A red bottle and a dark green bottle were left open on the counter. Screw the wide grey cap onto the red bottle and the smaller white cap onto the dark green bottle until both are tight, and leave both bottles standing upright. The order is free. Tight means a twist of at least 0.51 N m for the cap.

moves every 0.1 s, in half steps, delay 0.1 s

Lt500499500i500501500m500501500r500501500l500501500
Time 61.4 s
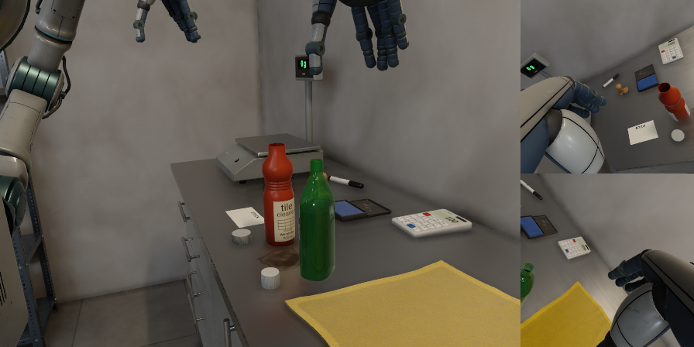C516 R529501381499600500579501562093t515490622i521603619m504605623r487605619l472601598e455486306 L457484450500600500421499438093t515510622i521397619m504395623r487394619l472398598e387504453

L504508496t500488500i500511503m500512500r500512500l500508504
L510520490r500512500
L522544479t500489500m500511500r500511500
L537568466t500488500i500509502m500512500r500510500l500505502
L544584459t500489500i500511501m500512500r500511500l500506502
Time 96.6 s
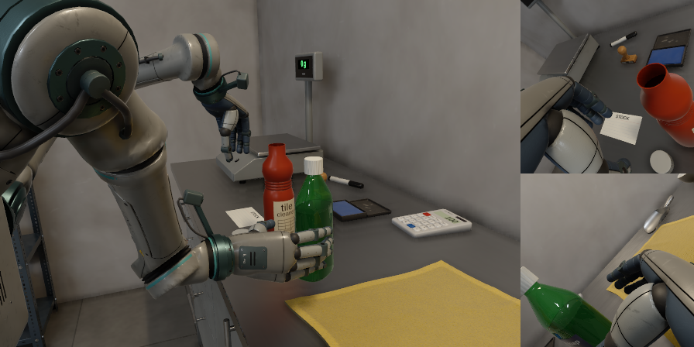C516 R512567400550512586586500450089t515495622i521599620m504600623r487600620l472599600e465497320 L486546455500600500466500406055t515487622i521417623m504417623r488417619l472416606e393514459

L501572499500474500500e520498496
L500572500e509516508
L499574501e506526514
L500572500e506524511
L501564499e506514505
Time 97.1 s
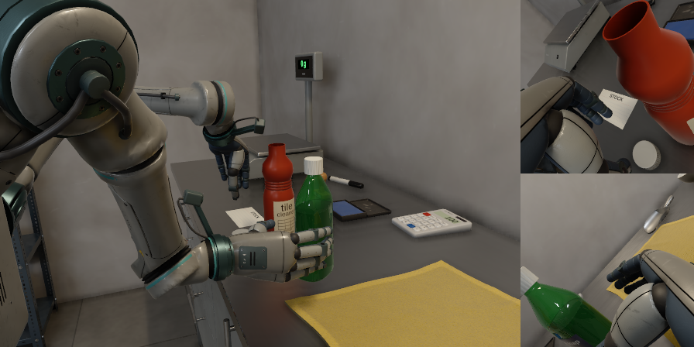C516 R512567400550512586586500450089t515495622i521599620m504600623r487600620l472599600e465497320 L486566455500600500482500402055t515487622i521417623m504417623r488417619l472416606e398515459

L501554499
L500538500
L500522500
L500510500500498500500
L500504500
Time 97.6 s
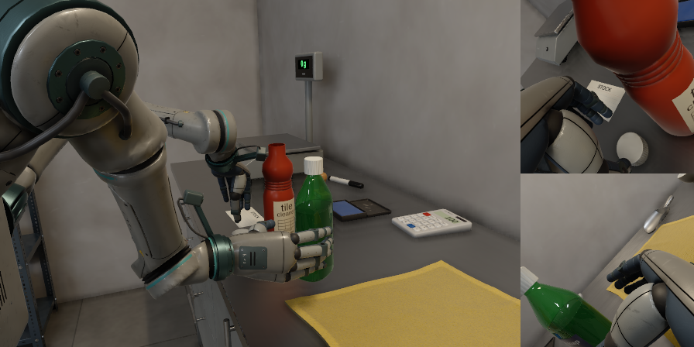C516 R512567400550512586586500450089t515495622i521599620m504600623r487600620l472599600e465497320 L486577455500600500482500402055t515487622i521417623m504417623r488417619l472416606e399517460

hold
hold
L497514500
L497530500
L497546500
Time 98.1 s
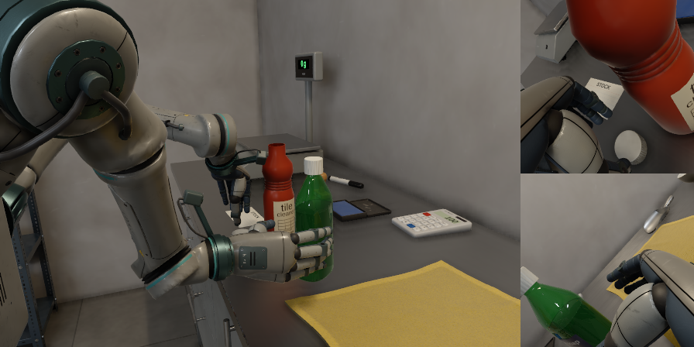C516 R512567400550512586586500450089t515495622i521599620m504600623r487600620l472599600e465497320 L485579455500600500483500401055t515487622i521417623m504417623r488417619l472416606e399518460

L499556501e505522510
L500546500
L500528500499500499500
L499512499
L499504499
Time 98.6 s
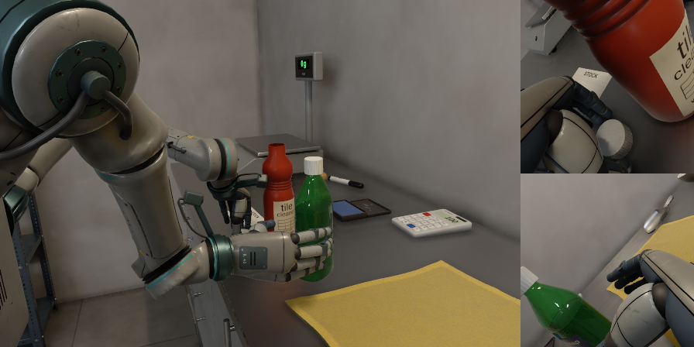C516 R513567400550512586586500450089t515495622i521599620m504600623r487600620l472599600e465497320 L485590455500600500483500402055t515487622i521417623m504417623r488417619l472416606e401522462

hold
Lt500493500i500503500m500506500r500506500l500506501
Lt500487500i500509500m500512500r500512500l500512502
Li500509500m500512500r500512500
Lt500494500i500508500m500505500r500505500
Lt500505499m500500499r500504500l501504500
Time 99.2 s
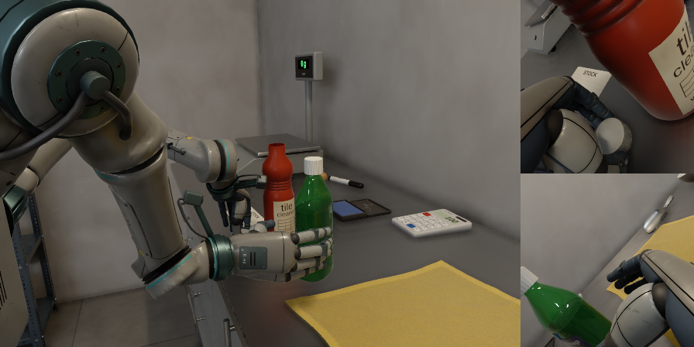C516 R512567400550512586586500450089t515495622i521599620m504600623r487600620l472599600e465497320 L485590455500600500483500402038t515478623i521424623m504426623r488427619l472426608e401522462

Lt500499498i500505499m500501499
Lt501492497i500506499m500502499
Lt501495499i500502500m500501500
Lt501495499i500504500m500503500r500504500l500503500
Lt500494499i500506499
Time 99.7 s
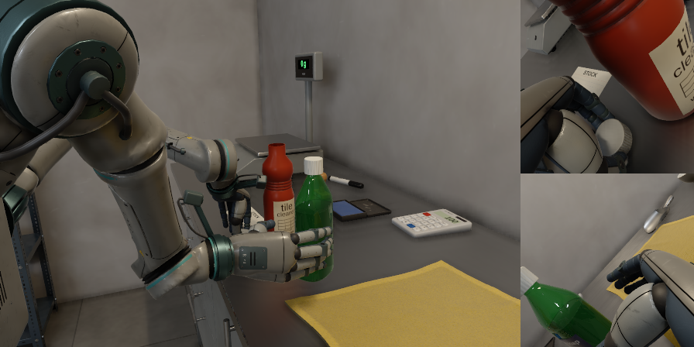C516 R512567400550512586586500450089t515495622i521599620m504600623r487600620l472599600e465497320 L485590455501600500483500402038t515480621i521427623m504427622r488431619l473430608e401522462

Lt500493499
Lt500492499
Lt501491499i499506500m500504500r500501500l500501500
R499500501 L500498500
R492500503 L500486500t501491498
